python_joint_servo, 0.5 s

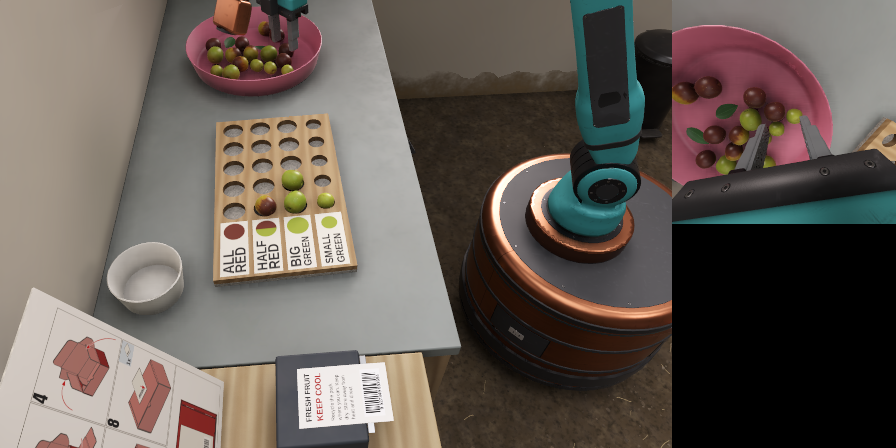R joints 12 17 86 0 77 -59, 808 -161 83, 0 1 -100, -73 69 1, 44. Camera 703 902 721, -1 -64 -77, -100 1 0
arm.servo_j([0.213, 0.298, 1.508, 0.006, 1.335, -1.029])
arm.gripper.move(0.044)

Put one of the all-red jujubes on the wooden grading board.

arm.servo_j([0.280, 0.331, 1.482, -0.002, 1.328, -1.120])
